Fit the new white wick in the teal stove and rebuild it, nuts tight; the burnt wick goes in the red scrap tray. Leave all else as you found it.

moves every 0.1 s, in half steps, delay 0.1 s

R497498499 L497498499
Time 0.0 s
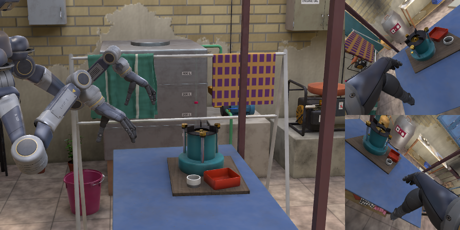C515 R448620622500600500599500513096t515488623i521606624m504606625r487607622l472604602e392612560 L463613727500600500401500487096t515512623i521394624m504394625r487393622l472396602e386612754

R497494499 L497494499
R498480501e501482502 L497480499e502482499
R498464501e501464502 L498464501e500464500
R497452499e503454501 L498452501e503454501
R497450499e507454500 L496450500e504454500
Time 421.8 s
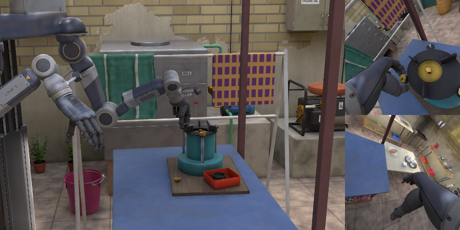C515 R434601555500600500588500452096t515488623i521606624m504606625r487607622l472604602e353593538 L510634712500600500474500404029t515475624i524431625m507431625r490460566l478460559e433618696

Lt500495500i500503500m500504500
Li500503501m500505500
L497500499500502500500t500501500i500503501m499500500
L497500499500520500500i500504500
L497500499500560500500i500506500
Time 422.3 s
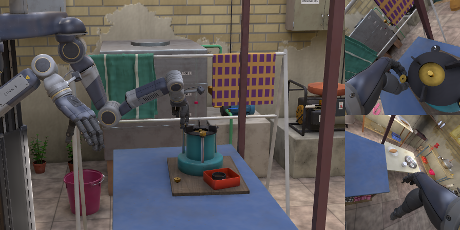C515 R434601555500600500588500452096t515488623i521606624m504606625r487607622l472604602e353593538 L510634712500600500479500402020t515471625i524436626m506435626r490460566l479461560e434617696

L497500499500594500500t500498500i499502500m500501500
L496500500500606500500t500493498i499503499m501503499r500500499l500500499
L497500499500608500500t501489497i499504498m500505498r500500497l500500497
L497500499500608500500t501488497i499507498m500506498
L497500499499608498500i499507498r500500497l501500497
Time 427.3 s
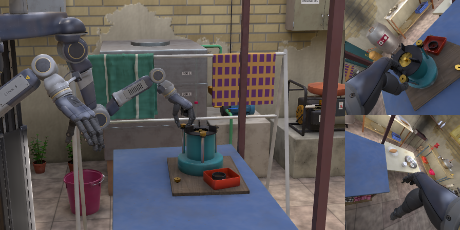C515 R434601555500600500588500452096t515488623i521606624m504606625r487607622l472604602e353593538 L509634712500600500402499520018t515470624i523437625m506436625r491460559l479460553e421621705

L497500499498610501500
L497500499498608501500
L497498499499608498500m500504499r500499499l500499499
L496498500499600498500t501492498i500504499m500503499
L496498500500560500500t500497500i500501500m500501500
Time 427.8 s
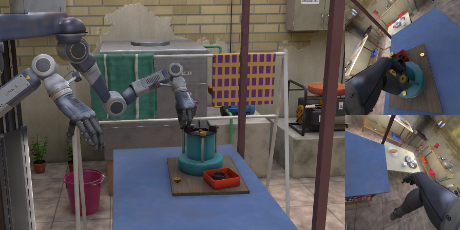C515 R434601555500600500588500452096t515488623i521606624m504606625r487607622l472604602e353593538 L509634712500600500468500595018t515470624i523437625m506437625r490459557l479459552e437610719

L497498499500520500500t500501500i500499500m500499500r500501501l500501501
Lt500502500i500498500m500498500
L496500500500490500500t500503500i500497500m500497500
L497500499500452500500t500503500i500496500m500496500
L499500498500412500500
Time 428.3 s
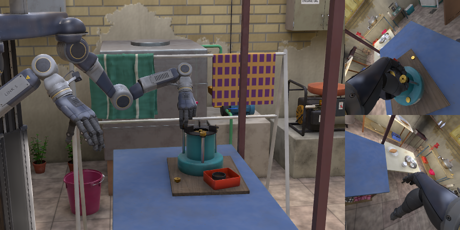C515 R434601555500600500588500452096t515488623i521606624m504606625r487607622l472604602e353593538 L509634712500600500492500600023t515473624i524435625m506434625r490460558l478460552e442606721

L497500499502396499500m500497500
L497500499502392499500
L499500498500392500500
L502500499500392500500
L503500501500392500500m500501500
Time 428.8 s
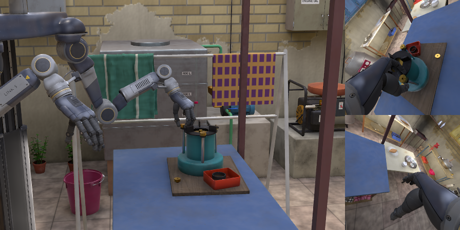C515 R434601555500600500588500452096t515488623i521606624m504606625r487607622l472604602e353593538 L509634712499600500415500552028t515475624i524433625m506431625r490460558l478460552e425619709

L500500500500392500500
L498500501500392500500i499499500
L498500501502392499500e508498486
L501500502503392501500
L502500503501392502500t500501500
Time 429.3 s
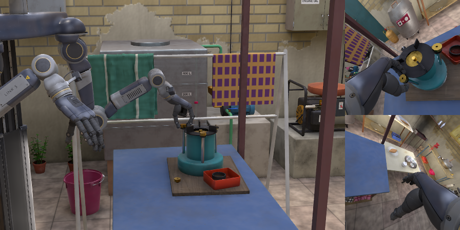C515 R434601555500600500588500452096t515488623i521606624m504606625r487607622l472604602e353593538 L509634712500600499411500454028t515475624i523432625m506432625r490460558l478460552e419623700

L501500502500392500500r500500501l501500501
L499500503500400500500t500495500i501502501m500503501r500500508l501501508
L498498501500438500500r500500508l501501507
Li501504500m500504500
L497498502t500495500i500506500m500505500
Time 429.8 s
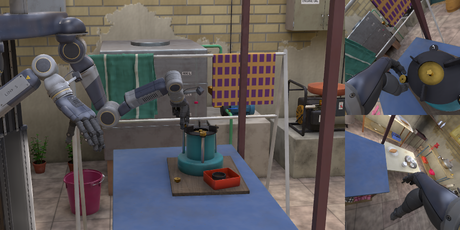C515 R434601555500600500588500452096t515488623i521606624m504606625r487607622l472604602e353593538 L510634712500600500478500402023t515472624i524433626m506434625r490460564l479461558e434617696

Lt501500500m500505500
Li500505500m500500499
L498500501501510502500t500496499i500501500m500502499
L497500499500548500500t500490498i499502499m500503499r500500499l500500499
L497500499500586500500t500487496i499503498m500506498r500500497l500500497
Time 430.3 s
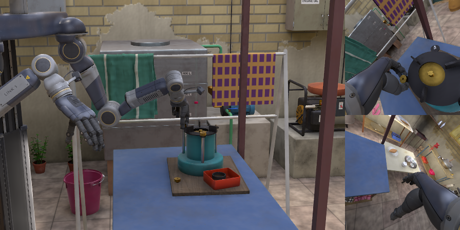C515 R434601555500600500588500452096t515488623i521606624m504606625r487607622l472604602e353593538 L510634712500600500476500403020t515472625i524438626m506436625r490460566l479461559e434617696

L497500499500604500500t500489497m500505498
L499500498499608498500t497489497i500505499r500500497
L501500497499610498500t494488497i501506499r500500497l501499498e461510520
L497502499500608500500i500507498m500506498l501499498
L497502499500608500500t499487496r500500497l501499498
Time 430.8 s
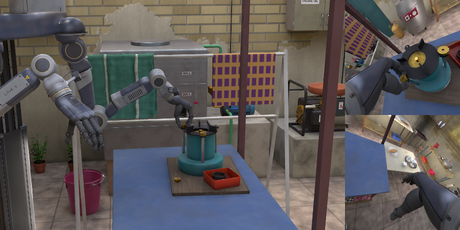C515 R434601555500600500588500452096t515488623i521606624m504606625r487607622l472604602e353593538 L510634712500600500408500461018t515470625i523438625m506436625r490460562l479461556e419623700

L496502500498608501500i499505499l500500498
L497500502498608501500t501487496i499503499r500499497l500500498
L497500502500608500500
L497502502500610500500i499504499r500499498l500499498
L498500501500610500500
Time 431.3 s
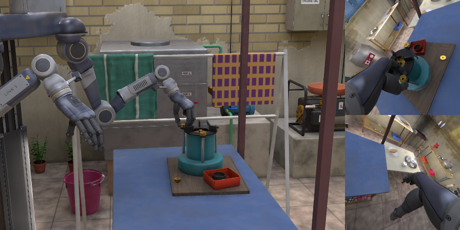C515 R434601555500600500588500452096t515488623i521606624m504606625r487607622l472604602e353593538 L509634712500600500418500558017t515470624i524438625m506437625r490459558l479460553e426618710

L497500499500608500500
L497500502500600500500t500490498i500504499m500504499r500499499
L497500502498562501500t500497500i500501500m500501500r500499500
Lt500501500i500499500m500499500r500500501
Lt500502500i500498500m500498500r500501501
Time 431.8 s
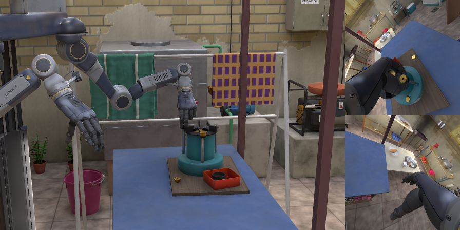C515 R434601555500600500588500452096t515488623i521606624m504606625r487607622l472604602e353593538 L509634712500600500493500600018t515470625i524438625m506437625r490458557l479459551e442605721

Lt500503500i500496500m500497500
Lt500504500i500495500m500495500
Lt500504500i500495500m500494501r500500503l500501504
L499498498502496499500m500494501r500500504l500501503
L499498498502462499500i500498500m500494501r500501503l501502504
